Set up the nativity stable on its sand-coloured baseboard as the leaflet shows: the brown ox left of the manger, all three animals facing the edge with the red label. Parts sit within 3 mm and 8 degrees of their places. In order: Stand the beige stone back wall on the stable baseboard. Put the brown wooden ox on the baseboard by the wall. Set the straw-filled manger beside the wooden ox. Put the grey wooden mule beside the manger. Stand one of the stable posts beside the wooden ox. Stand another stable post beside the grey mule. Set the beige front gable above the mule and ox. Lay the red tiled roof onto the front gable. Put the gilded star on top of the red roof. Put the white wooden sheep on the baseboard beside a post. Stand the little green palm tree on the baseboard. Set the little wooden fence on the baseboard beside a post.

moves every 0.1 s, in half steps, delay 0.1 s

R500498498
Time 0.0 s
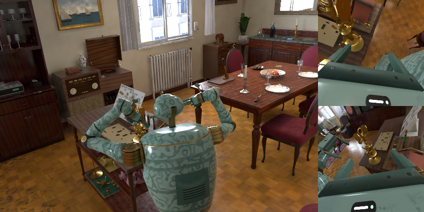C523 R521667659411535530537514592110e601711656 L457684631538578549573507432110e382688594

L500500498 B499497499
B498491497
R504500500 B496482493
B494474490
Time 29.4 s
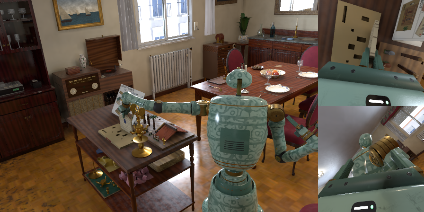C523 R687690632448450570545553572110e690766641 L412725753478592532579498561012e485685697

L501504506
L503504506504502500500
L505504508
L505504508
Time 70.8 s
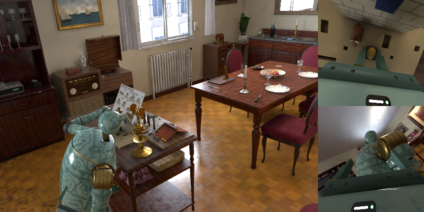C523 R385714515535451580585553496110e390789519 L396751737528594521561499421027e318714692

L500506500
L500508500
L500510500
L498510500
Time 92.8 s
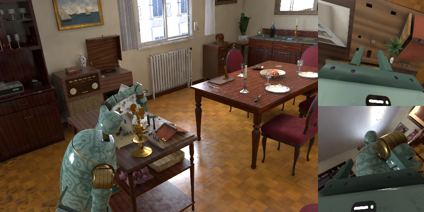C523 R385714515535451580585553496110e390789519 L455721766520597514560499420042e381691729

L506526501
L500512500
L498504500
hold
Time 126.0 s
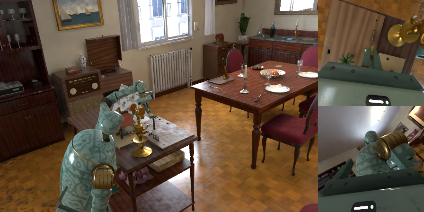C523 R385714515535451580585553496110e390789519 L464707724527591468422501437006e384682725

L498498500500498500500
R498494500e502494502 L498494502e498488498
R498486500e500486502 L498484500e495472492
R496478498500500498500e498478502 L496472498e493458491
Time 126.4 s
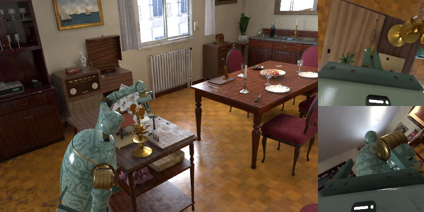C523 R385713515535450580585553496110e390788519 L464706725527591468422500437006e383679725

R496470498e496472500 L496464500502500498500e493450489
R496460500e494466499 L496456500e493442487
R498450500e490460497 L496450500e496438484
R498446498e488458497 L498446498e498434484
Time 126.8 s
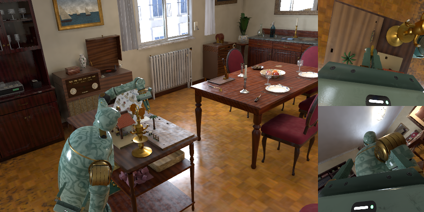C523 R384706515534450580585552496110e389783519 L464699725527591468422501437006e382670722

R498450498e492458499 L498450500e499438486
R498458500e496460502 L498456500e499444488
R500460500e498462502 L500458500e499448490
R500458500502500500500e498462500 L500456500e499450490
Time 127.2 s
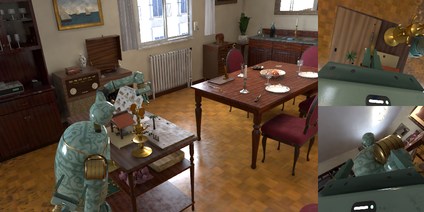C523 R384695515534450580585552496110e387771518 L463687724527591468422501437006e382654719

R500456498e494462499 L498456500e501450490
R498458500e494462499 L498458500e499452490
R498462500e498462500 L500462500e501454492
R500460500e496462500 L500460500e501452490
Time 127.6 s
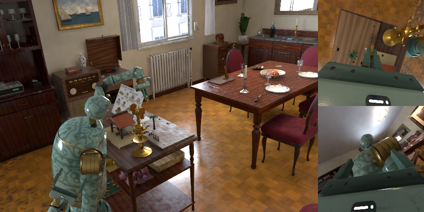C523 R384685515534450580585552496110e386763518 L463678725527591468422501437006e383643716

R500460500e496462500 L500460500e501454490
R500462500e498462500 L500460500e501456492
R500462500e498462500 L500462500e501458494
R500460500e496462498 L500462500e501458492
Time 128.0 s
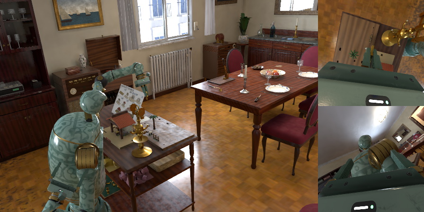C523 R384677515534450579585552497110e385754518 L463669725527591468422501437006e383633714

R500462500e496462500 L500462500e503458492
R500462500e496462500 L500462500e503458492
R500460500e496462498 L500462500e503458492
R500462498e496462498 L500462502e503460492
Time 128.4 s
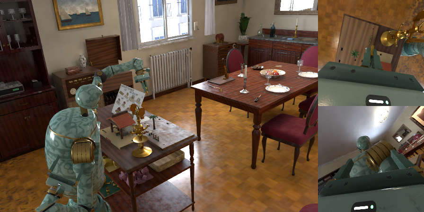C523 R384668515534450579585552496110e385746518 L463661724527591468422501437006e384624712

R500462500e494462501 L500462500e505460491
R500462500e494462501 L500464500e505460491
R502462500500500502500e494462501 L500464500e505462493
R502464500e492462503 L502464500e505462493
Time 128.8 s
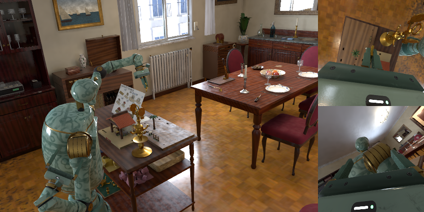C523 R384660515534450579585552496110e384738519 L464653725527591468422501437006e385615710

R500466500e493462507 L502468500e505462493
R500472500e497462510 L500474500e504466496
R502480500e497472510 L500482500e504474498
Re494486505 L500492500500500502500e506488497
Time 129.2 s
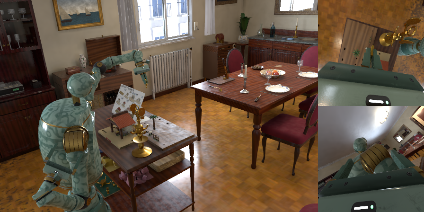C523 R385654515534450579585553497110e383732520 L464647725527591468422501437006e386609709

L502498500
hold
hold
R498498500
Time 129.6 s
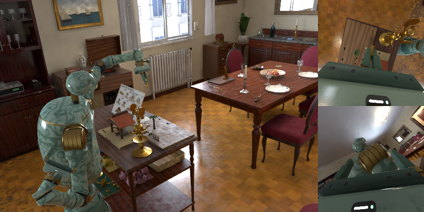C523 R385653515534450579585553497110e382730521 L465647725526591468422500437006e387608709

L498498500
B495496493
B486489478
R495500492500500500500 B478483465
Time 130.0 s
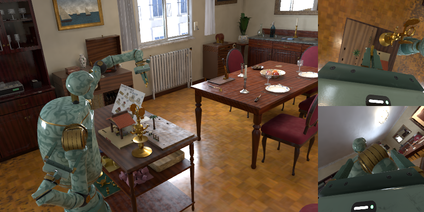C523 R384653515535450579585553496110e381730520 L465647724526591467422500438006e387608708

B474480458
B475481460
B481486471
B491493486
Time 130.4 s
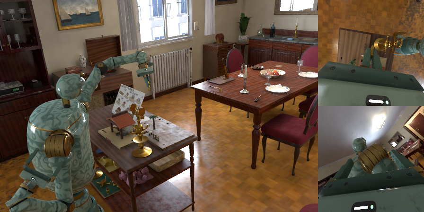C523 R366653501544450575584553486110e364730508 L471646699522591465415501447006e392608694

hold
hold
hold
hold
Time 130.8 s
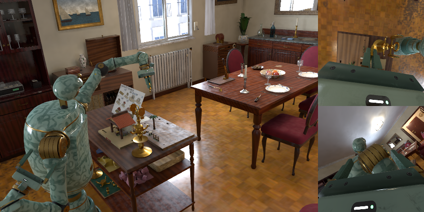C523 R363653500546450574583553484110e360730505 L472647696521591464414500449006e393608691

R498500500
hold
hold
hold
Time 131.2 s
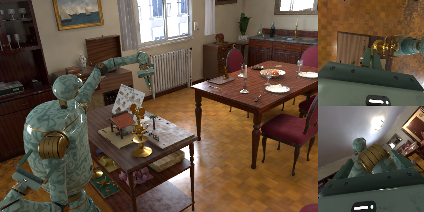C523 R362653499546450574583553484110e360730506 L472646695522591464414500449006e393608691

hold
L471512513
L443528528500498500500
L421536537500496500500
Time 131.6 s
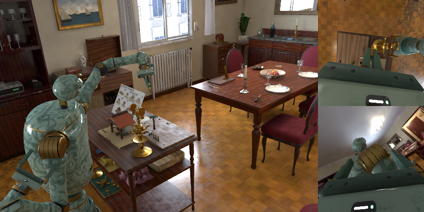C523 R363653499546450574583553484110e360730506 L470648696521591465414500449006e390608693

L413538537
L413540537500498502500
L414542539500496502500
L414542539
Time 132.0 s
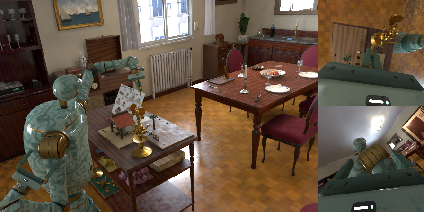C523 R362653499546450574583553484110e360730506 L452656705523591465415501447006e370613703

L414540539500498502500
L413542537
L411542538500496504500
L410542540
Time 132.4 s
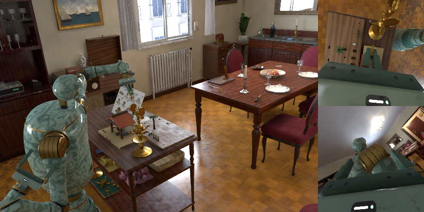C523 R362653500546450574583553484110e360730506 L434665713525591466416502445006e352622708

L410542542500496502500
L412542542500496502500
L412542542500496502500
L414546541500496502500
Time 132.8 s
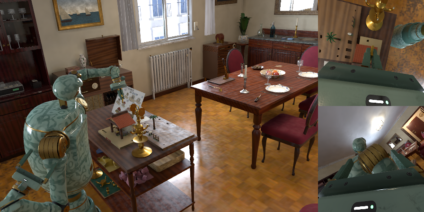C523 R362653500546450574583553484110e360730506 L415675721525591466418501443006e338622705

L418550539
L427562534502496502500
L440570526
L463562516500498502500
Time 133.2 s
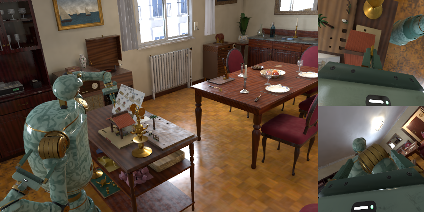C523 R362653499546450574583553484110e360730506 L398687730526591467420501441006e330623702

L485548508500498502500
L496530502
L500512500
L500504500
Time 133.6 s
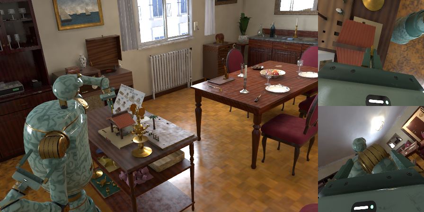C523 R362653500546450574583553484110e360730506 L393698732525591467420501439006e329626703

hold
hold
hold
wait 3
L502504498
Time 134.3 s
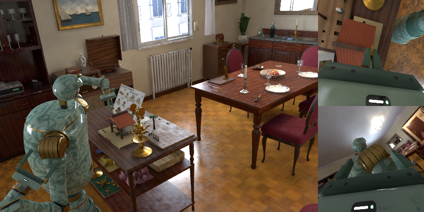C523 R362653500546450574583553484110e360730506 L394699732525591468420501439006e329627703

L502506496502498498500
L500508498
L500510500500500500500
L500512500
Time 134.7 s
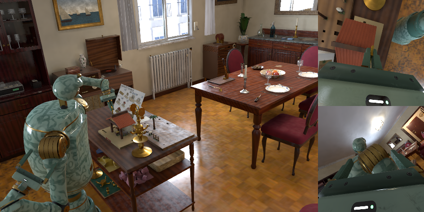C523 R362653499546450574583553484110e360730506 L394701732526591468421502439006e328627703

L500512500
L500510500
L500510500
L500508500
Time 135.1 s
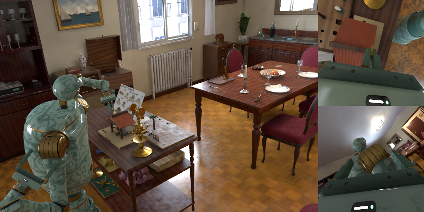C523 R362653499546450574583553484110e360730506 L394703732526591468421501439006e329628704

L500504500
hold
hold
L498500500500500500513
hold
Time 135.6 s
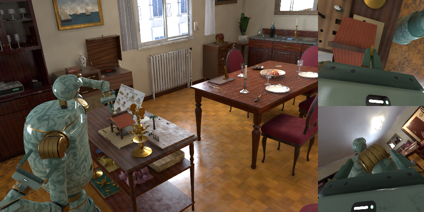C523 R362653499546450574583553484110e360730506 L394704732526591468421501439006e329628704

hold
hold
L500494500
L496470504
L493446509500498500500
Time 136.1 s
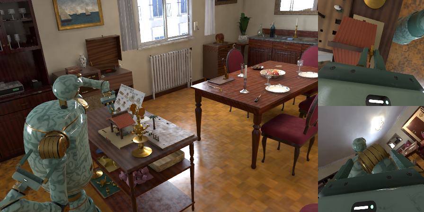C523 R362653500546450574583553484110e360730506 L394703732526591468421501439019e329627703

L496442504499490494500
L505450491497480488525
L517466472493472487500
L527480455489468487500
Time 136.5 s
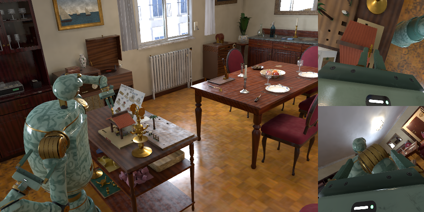C523 R362653500546450574583553484110e360730506 L393692732532590470426504433021e325624700

L534496444487468489500e464512482
L534508438485470490500e468514485
L532518438483470492500e475512489
L528526441481470494500
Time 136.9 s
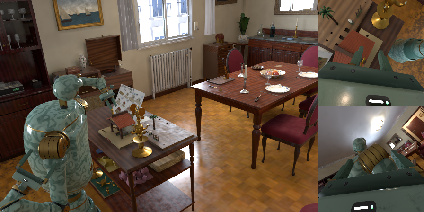C523 R362653500546450574583553484110e360730506 L401692719548583471447501415044e316626696

L528532443481470494500
L527536447481470494500
L529538453481468494500
L532542458483468494500
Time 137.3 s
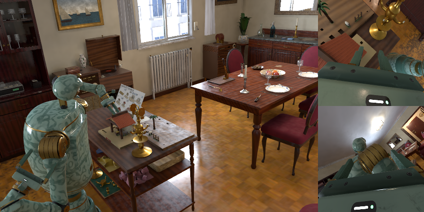C523 R362653499546450574583553484110e360730506 L406698708557577471464492407044e314628695

L535548466487468491500
L539550474491468489500
L540550482495468488500
L539548486497468488500
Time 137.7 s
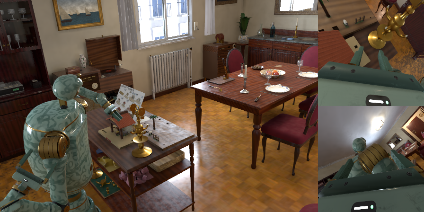C523 R362653499546450574583553484110e360730506 L414708701568570478487482402044e317631698

L539544490501466486500
L537542492504466485500
L536540494507468487500
L532538499509468487500
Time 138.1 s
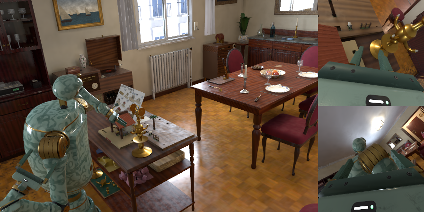C523 R362653499546450574583553484110e360730506 L423718698578563496510481402044e330632706

L528536501511468487500
L528534501513468489500
L529534505513468489500
L527534511515470490500
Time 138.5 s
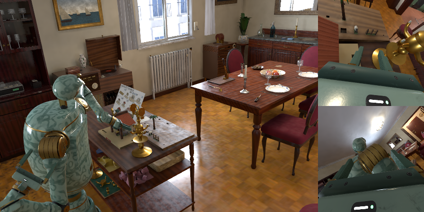C523 R362653500546450574583553484110e360730506 L430726698582554519532485406044e344642712

L531540525519474492500
L538546540525478493500
L550544555526480495500
L560540568522482498500
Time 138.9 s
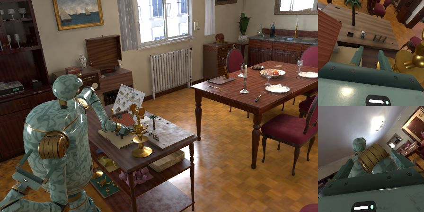C523 R362653499546450574583553484110e360730506 L438735703579544542549494413044e358657714

L566536573514484497500
L564536570506486495500
L546534551502492496500
L525532531
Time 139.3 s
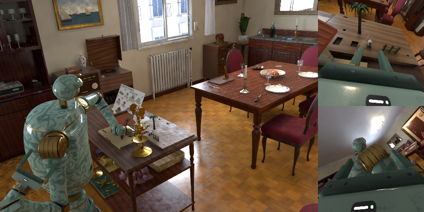C523 R362653499546450574583553484110e360730506 L451743718574537555560500420044e370667712

L512522515
L507512507
hold
L500502502500500500500
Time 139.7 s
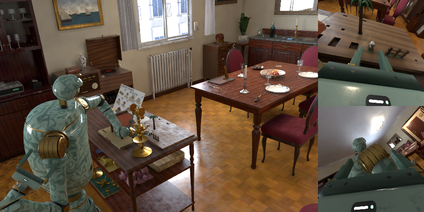C523 R362653499546450574583553484110e360730506 L455748722574536556561500420044e374671711

hold
hold
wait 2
L508500497498502498500
L520504498
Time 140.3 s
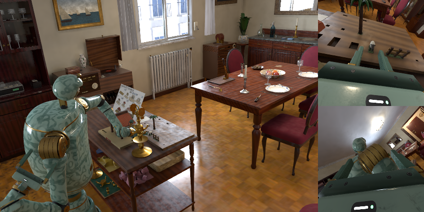C523 R362653499546450574583553484110e360730506 L455748723574536556561500420044e374671711

L534512516
L544518534
L538516532
L527510523
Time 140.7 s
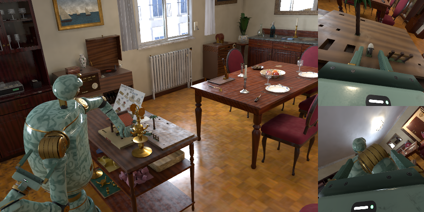C523 R362653499546450574583553484110e360730506 L462751726575536555560498420044e378674709

L513504511
L504502504
L500500500
hold
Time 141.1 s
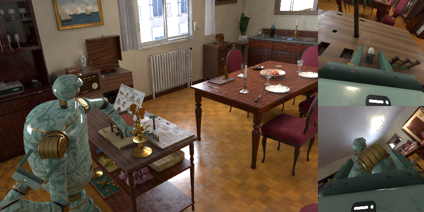C523 R362653499546450574583553484110e360730506 L466753729575536555560498420044e380676708

L498498500500502500460
L500500500500502500460
L500500500500500500477
hold
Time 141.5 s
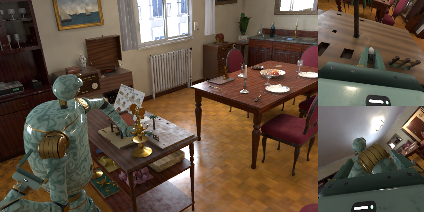C523 R362653499546450574583553484110e360730506 L466752729575536555559498420017e380676708

L500496498
L500476498
L498454498
L487442489
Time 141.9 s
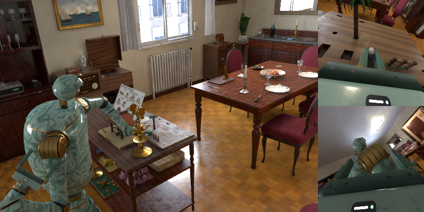C523 R362653500546450574583553484110e360730506 L466749729575536555559498420017e379674709

L473440475502502498500
L451466453
L433494435
L422502428502500500500
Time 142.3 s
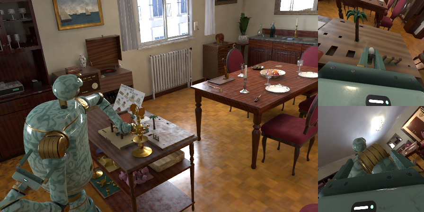C523 R362653500546450574583553484110e360730506 L457740721576536554559499419017e372667712

L418500428502498502500
L412500433500496500500
L407500444
L399500460498498500500
